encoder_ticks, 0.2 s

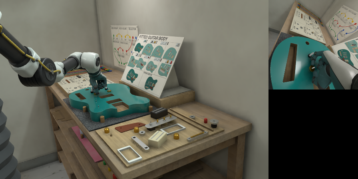R joints 39 1 54 8 -56 -13, 648 -223 891, 0 0 -100, 98 17 0, 3, tips 7 34 106, 26 59 108, 7 45 75, -10 41 67, -21 40 60. Torso joints 457. Base. Camera -462 -683 1272, 93 22 -30, 21 -98 -7
2490,2061,2664,2144,1406,1902,3,7,34,106,26,59,108,7,45,75,-10,41,67,-21,40,60,457,0,0,2048

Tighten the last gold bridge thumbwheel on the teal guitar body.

2491,2060,2661,2144,1408,1902,0,16,36,105,21,56,106,7,45,75,-10,41,67,-21,40,60,457,0,0,2048
